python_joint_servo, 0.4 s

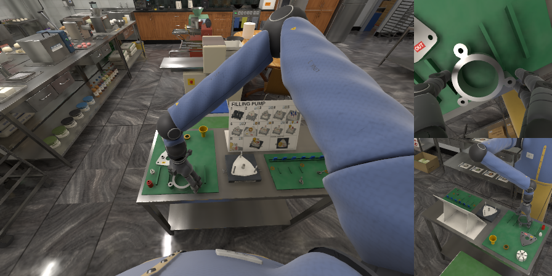R joints 103 3 -120 123 -59 -4 -32, 491 98 38, 0 -1 -100, -55 -83 0, 136, tips 0 -80 177, 15 79 178, -15 78 178. Torso joints 787. Base. Camera 137 -5 722, 68 -2 -73, -3 -100 0
arm.servo_j([1.798, 0.058, -2.091, 2.142, -1.032, -0.069, -0.552])
arm.gripper.move(0.136)
arm.move_thumb(0.000, -0.080, 0.177)
arm.move_index(0.015, 0.079, 0.178)
arm.move_middle(-0.015, 0.078, 0.178)
torso.move(0.787)
base.move(0.000, 0.000, 0.000)

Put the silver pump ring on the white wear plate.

arm.servo_j([1.799, 0.055, -2.091, 2.147, -1.034, -0.078, -0.546])
arm.gripper.move(0.102)
arm.move_thumb(0.000, -0.067, 0.177)
arm.move_index(0.015, 0.062, 0.178)
arm.move_middle(-0.015, 0.063, 0.178)
